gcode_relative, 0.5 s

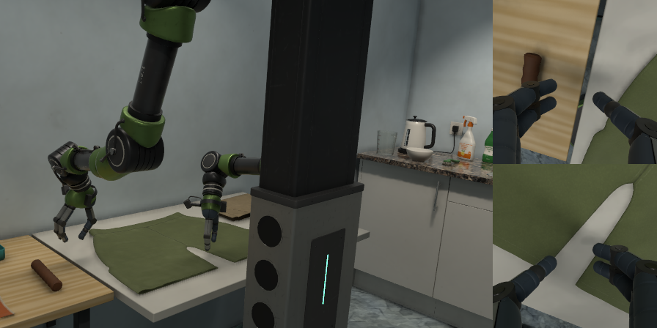R 345 -148 65, 7 -5 -100, 64 -76 8, 42, tips 0 -30 146, 12 29 147, -12 29 147. L 568 182 90, 8 19 -98, 7 -98 -18, 42, tips 0 30 145, 12 -29 147, -12 -29 147. Base. Camera -711 840 605, 67 -72 -20, -72 -69 6

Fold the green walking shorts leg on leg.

T1 G91 G1 X-57.1 Y11.5 Z21.5 A1.7 B2.1 C-8.2 S42.5
T2 G91 G1 X-19.4 Y-24.8 Z5.2 A-7.4 B2.5 C16.3 S42.4
